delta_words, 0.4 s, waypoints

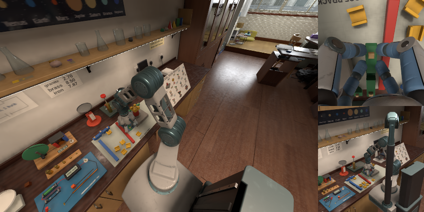R -224 689 441, 0 100 0, -100 0 -5, 26, tips 0 -22 155, 23 0 156, 0 23 156, -22 0 156. Base. Camera 778, 0 72 69, 100 0 0

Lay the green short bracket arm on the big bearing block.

R left 6 up 43 near 23 cw 16 close 15t500522487i465500477m500464476r535500476 B500500500
